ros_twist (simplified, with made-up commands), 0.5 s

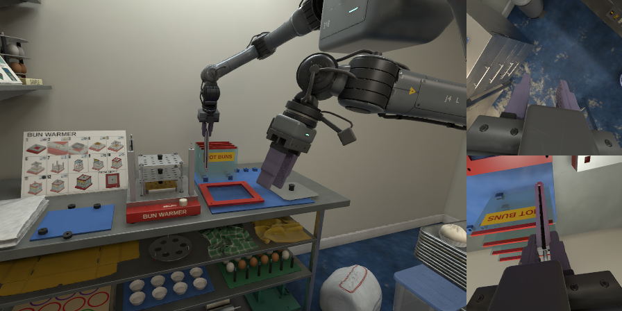R 416 -561 277, 7 -34 -94, 97 23 -1, 20. L 296 224 318, 34 0 -94, -67 -70 -25, 42. Base. Camera 429 677 482, -12 -96 -25, -99 11 5

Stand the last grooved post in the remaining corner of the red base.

right_twist: {linear: {x: 0.208, y: 0.095, z: -0.001}, angular: {x: -0.01, y: -0.01, z: 0.02}}
right_gripper: {position: 0.000}
left_twist: {linear: {x: 0.000, y: 0.000, z: 0.000}, angular: {x: 0.00, y: 0.00, z: 0.00}}
left_gripper: {position: 0.042}
cmd_vel: {linear: {x: 0.000, y: 0.000}, angular: {z: 0.000}}
